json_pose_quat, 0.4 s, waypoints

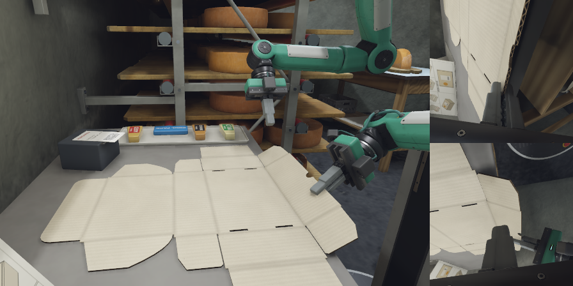R 308 -209 114, 7 61 -79, -99 12 0, 0. L 311 45 36, 84 16 -52, -54 7 -84, 3. Base. Camera 656 483 337, -25 -90 -36, -97 26 1
{"right": {"position": [0.308, -0.209, 0.114], "rotation": [0.243, -0.628, 0.707, 0.218], "gripper": 0.000}, "left": {"position": [0.311, 0.045, 0.036], "rotation": [0.403, -0.623, 0.610, -0.277], "gripper": 0.003}, "base": [0.000, 0.000, 0.000]}

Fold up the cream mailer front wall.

{"right": {"position": [0.307, -0.211, 0.114], "rotation": [0.242, -0.629, 0.706, 0.217]}, "left": {"position": [0.319, 0.044, 0.046], "rotation": [0.333, -0.648, 0.659, -0.191], "gripper": 0.000}}
